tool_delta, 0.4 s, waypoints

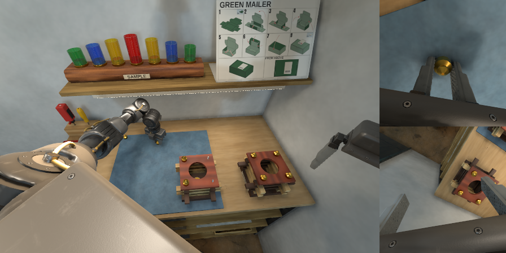R 319 298 137, 0 100 0, -73 0 68, 110. L -193 740 588, 0 100 6, 91 3 -42, 25. Base. Head 32 46. Camera 765, 0 72 70, 100 0 0

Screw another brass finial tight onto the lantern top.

R501500499500500500500 L477510476510526501491 B500500500
